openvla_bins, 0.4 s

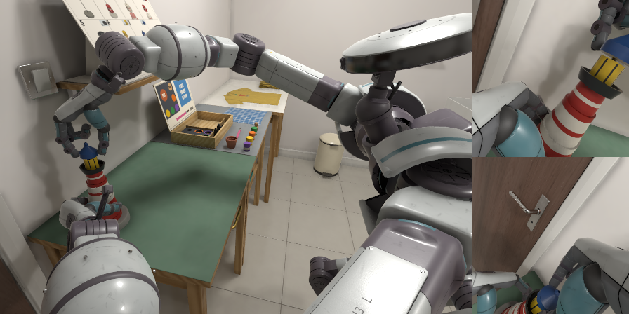R -378 -19 643, -2 87 50, -97 10 -22, 22, tips 21 30 153, 22 91 154, 9 54 89. L -388 139 723, 4 1 100, 100 7 -4, 65, tips 23 -15 153, 30 -98 154, 6 -103 154. Base. Camera 1359, 3 -87 -49

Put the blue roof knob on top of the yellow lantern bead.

128 128 128 128 128 128 12 128 134 127 129 121 126 128 128 125 128 130 129 128 128 128 108 129 128 129 128 128 128 128 128 128 128 128 128
